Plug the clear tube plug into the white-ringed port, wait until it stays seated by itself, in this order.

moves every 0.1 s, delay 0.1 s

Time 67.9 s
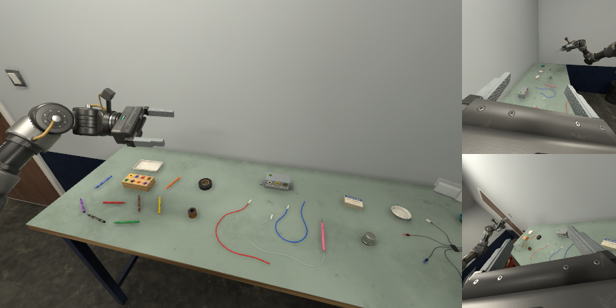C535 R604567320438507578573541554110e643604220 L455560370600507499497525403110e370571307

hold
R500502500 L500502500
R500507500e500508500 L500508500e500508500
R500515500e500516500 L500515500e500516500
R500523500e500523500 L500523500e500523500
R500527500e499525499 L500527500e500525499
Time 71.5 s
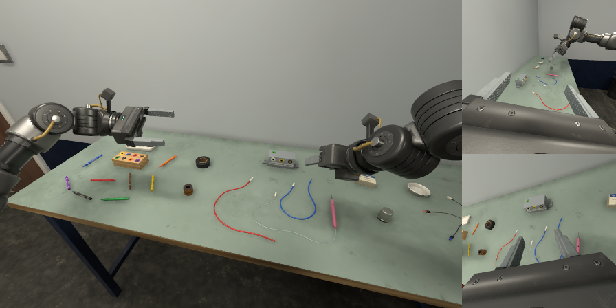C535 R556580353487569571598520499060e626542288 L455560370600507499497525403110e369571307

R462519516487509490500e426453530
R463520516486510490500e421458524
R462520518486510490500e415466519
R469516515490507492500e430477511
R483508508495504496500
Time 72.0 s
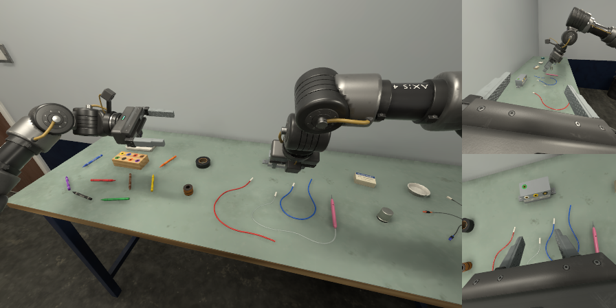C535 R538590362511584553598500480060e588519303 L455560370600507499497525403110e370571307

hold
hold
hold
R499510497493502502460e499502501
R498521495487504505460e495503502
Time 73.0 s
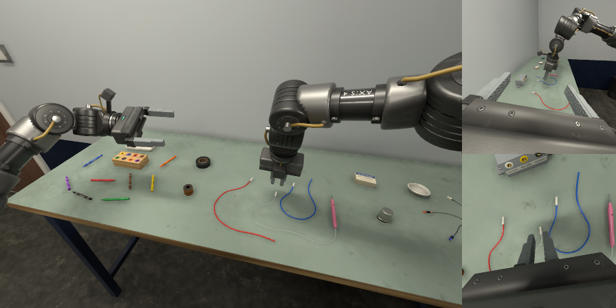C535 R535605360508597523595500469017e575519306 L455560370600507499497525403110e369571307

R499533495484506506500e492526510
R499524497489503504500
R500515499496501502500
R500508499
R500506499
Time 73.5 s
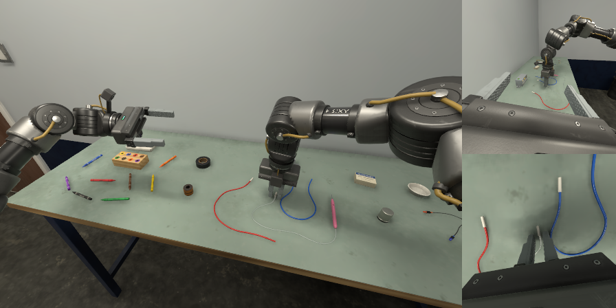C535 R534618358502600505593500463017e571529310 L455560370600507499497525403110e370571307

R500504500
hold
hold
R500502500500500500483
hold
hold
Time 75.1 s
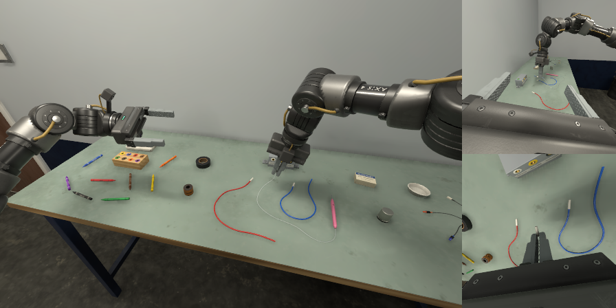C535 R535601369477597511592525469004e580524307 L455560370600507499497525403110e369571307

R502508532506496517500
R503515533506496517500
R505524533505496516500
R506527531504497513500
R504520522
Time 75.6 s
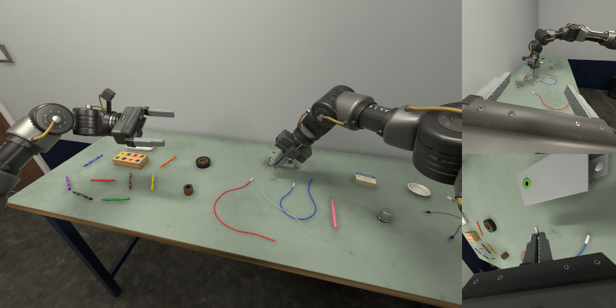C535 R536607385450585516583552480004e585537309 L455560370600507499497525403110e369571307

R501509513
R500501507501500500500
R500500503
R501500502
hold
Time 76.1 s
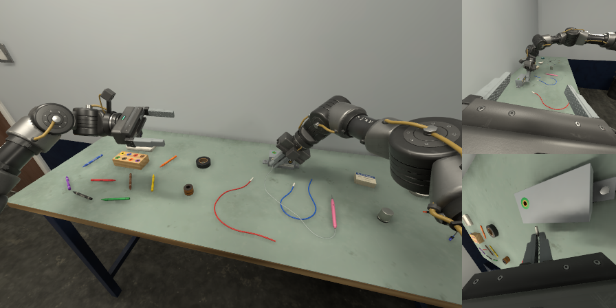C535 R537611391447583517581556481004e580544312 L455560370600507499497525403110e370571307

hold
hold
R500499502
R501499504
R501499505
R501500504
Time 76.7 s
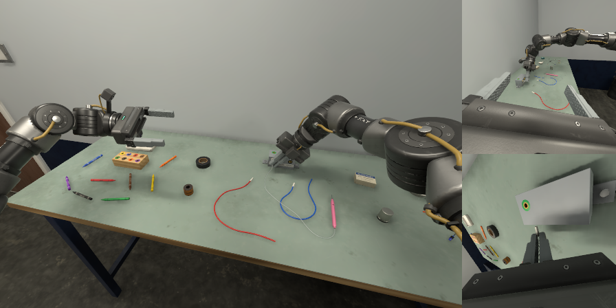C535 R537610392447583517581556481004e578544312 L455560370600507499497525403110e370571307

R501500503
R501500503
R501500503
R501500503
R501500503
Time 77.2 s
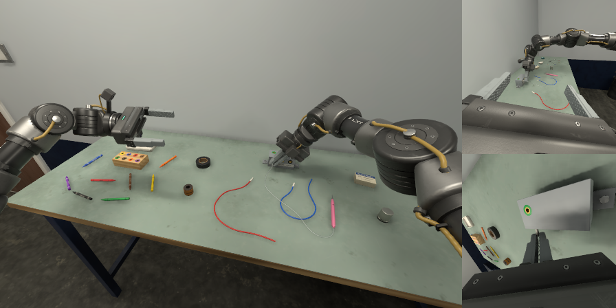C535 R538610393447583517581556482004e574546313 L455560370600507499497525403110e370571307

hold
R501500503501501500500
hold
hold
hold
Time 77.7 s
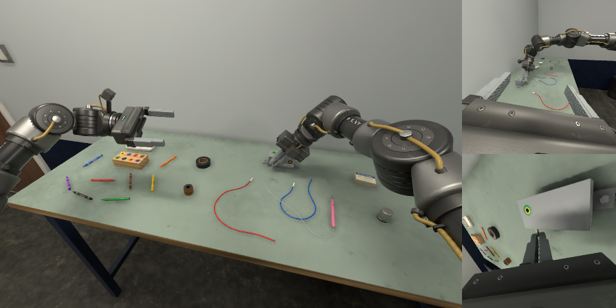C535 R538610393447583517581556481004e574546313 L455560370600507499497525403110e370571308

R501500500
R501500498
R501500497
hold
R500499500
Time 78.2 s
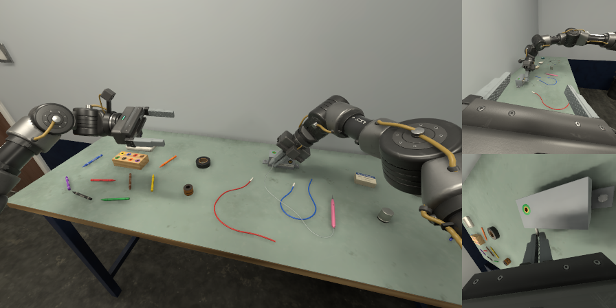C535 R538610392447583518581556481004e576545312 L455560370600507499497525403110e370571307

R500500502
R501501503
R501500503
hold
R501500502
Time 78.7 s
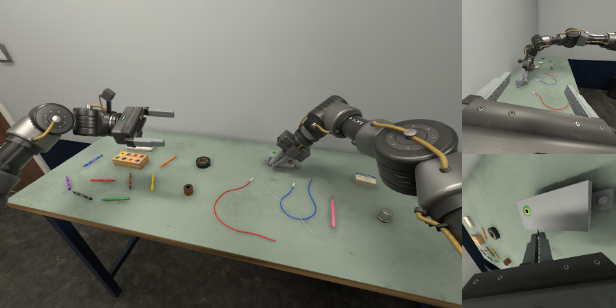C535 R538610393447583517581556481004e575546313 L455560370600507499497525403110e370571307

hold
hold
R501500504
R502500507
R503500509
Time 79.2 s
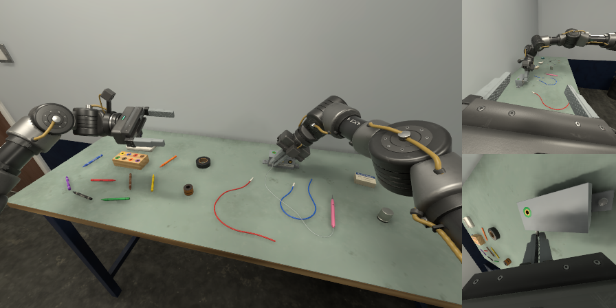C535 R538610394447583517581556481004e573546313 L455560370600507499497525403110e370571307

R503499510
hold
hold
R501500503
R500500501
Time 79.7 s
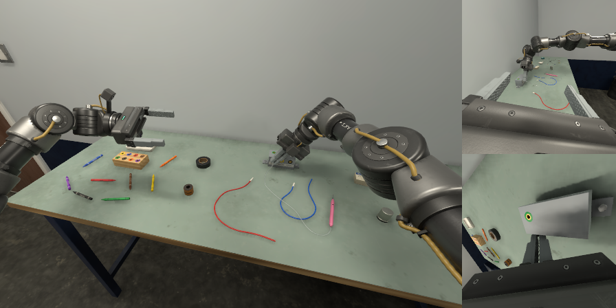C535 R539610396447583516581556481004e568550314 L455560370600507499497525403110e370571308

R500500499
R500500498
hold
hold
R499500498500500500540
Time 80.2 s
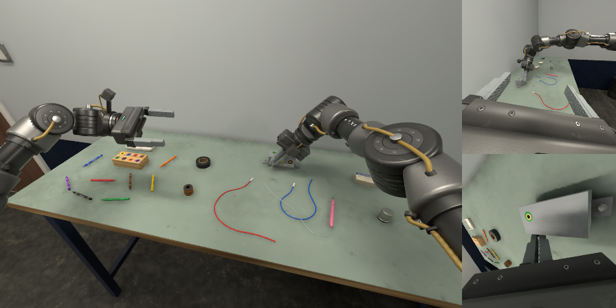C535 R539610395447583518581556481004e571547313 L455560370600507499497525403110e370571307

R499500498500500500540
R499500498499499500540
R500499499499499500534
hold
R500500500
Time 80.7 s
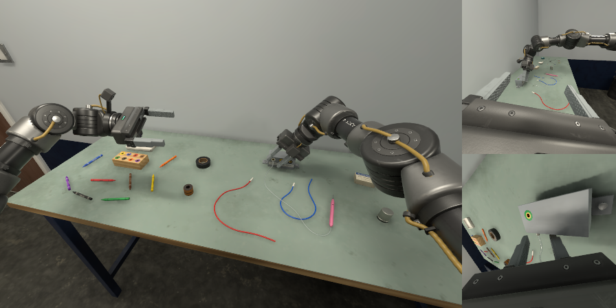C535 R539610395447583517581556481045e571548314 L455560370600507499497525403110e370571307

R501499499
R503494496
R506488493501501500500
R507482485503503495500e538477493
R506477477506504489500e549474487
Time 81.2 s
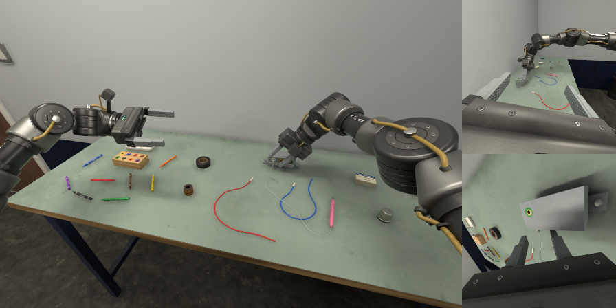C535 R540608393447583519581556481045e575545313 L455560370600507499497525403110e370571307

R502475473509504485500
R497478474510505484500
R493484476510505484500
R492488478509506484500
R494492480509506484500
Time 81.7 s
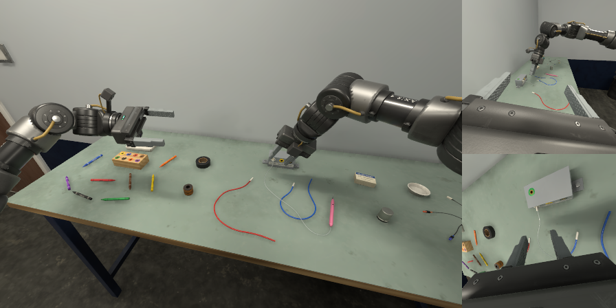C535 R539597381472589536591536481045e593533306 L455560370600507499497525403110e370571307

R496494482509505485500
R498497489506503490500
R499498496
hold
hold
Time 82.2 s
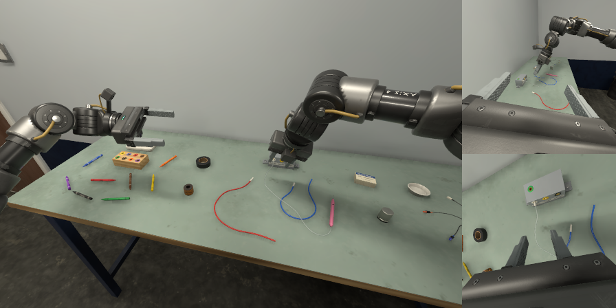C535 R538595375490588546595523478045e591527305 L455560370600507499497525403110e370571307

hold
R500500499
hold
hold
hold
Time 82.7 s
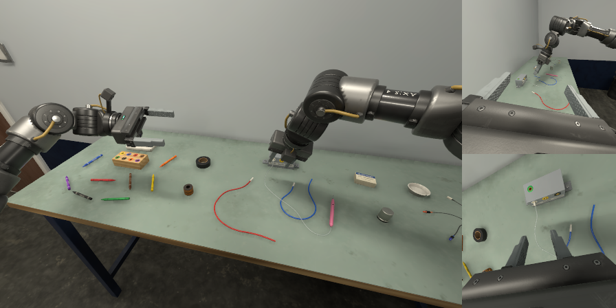C535 R538595375490588546595523478045e591526305 L455560370600507499497525403110e370571307

hold
hold
hold
hold
hold
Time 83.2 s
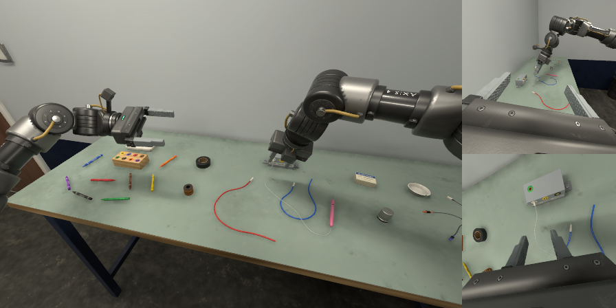C535 R538595375489588546595523478045e591526305 L455560370600507499497525403110e370571307

hold
hold
hold
hold
hold
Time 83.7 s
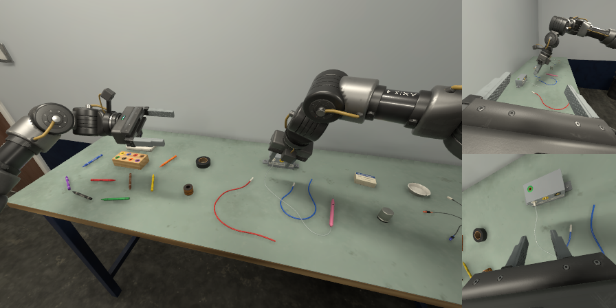C535 R538595375489588546595523478045e591526305 L455560370600507499497525403110e370571307

hold
hold
hold
hold
hold
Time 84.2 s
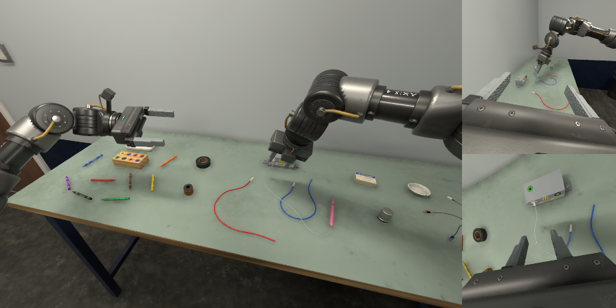C535 R538595375489588546595523478045e591526305 L455560370600507499497525403110e370571307

hold
hold
hold
hold
hold
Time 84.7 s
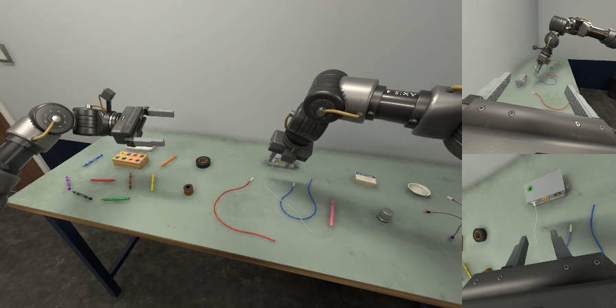C535 R538595375489588546595523478045e591526305 L455560370600507499497525403110e370571307

hold
hold
hold
hold
hold
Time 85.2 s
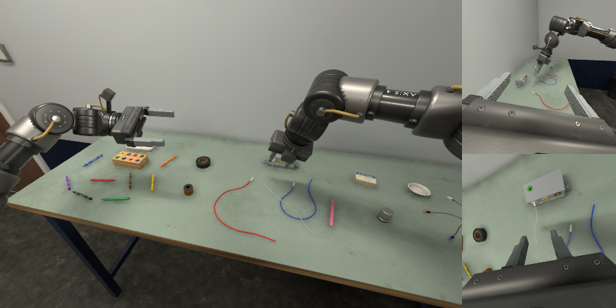C535 R538595375489588546595523478045e591526305 L455560370600507499497525403110e370571307

hold
hold
hold
hold
hold
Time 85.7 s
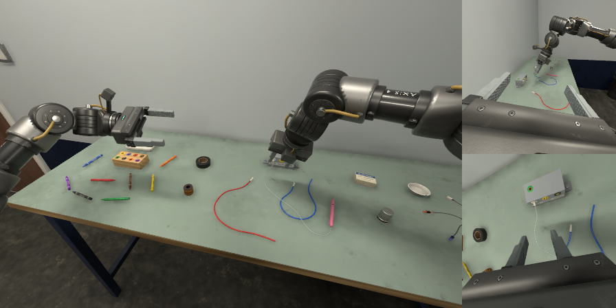C535 R538595375489588546595523478045e591526305 L455560370600507499497525403110e370571307

hold
hold
hold
hold
hold
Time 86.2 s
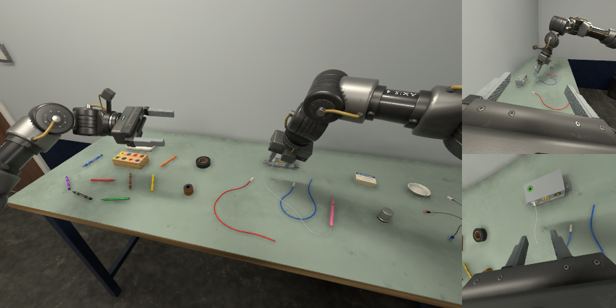C535 R538595375489588546595523478045e591526305 L455560370600507499497525403110e370571307

done
